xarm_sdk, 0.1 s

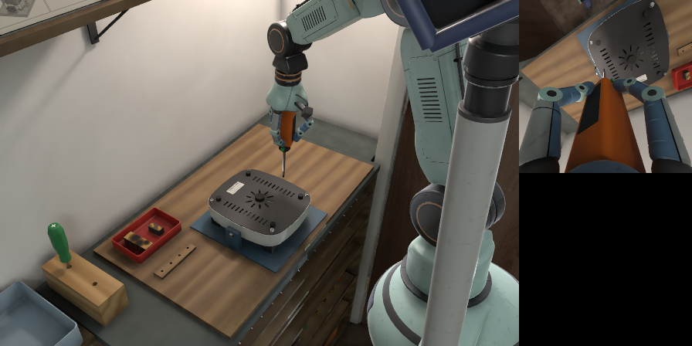R 414 -124 248, 1 1 -100, 85 52 1, 37, tips 0 -26 145, 23 7 145, -21 20 146. Base. Camera -93 712 892, 45 -65 -61, -82 -57 0
arm.set_servo_cartesian([414.0, -123.9, 247.7, 179.2, 0.1, 121.2])
arm.set_gripper_position(220)
arm.move_thumb(0.0, -26.3, 144.7)
arm.move_index(22.6, 7.0, 145.1)
arm.move_middle(-20.9, 20.5, 145.6)
base.move(0.0, 0.0, 0.0)

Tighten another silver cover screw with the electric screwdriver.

arm.set_servo_cartesian([366.2, -123.3, 250.1, 179.2, 0.0, 120.2])
arm.set_gripper_position(131)
arm.move_thumb(1.0, 11.0, 121.5)
arm.move_index(-22.3, -12.1, 105.1)
arm.move_middle(19.7, -13.0, 106.6)
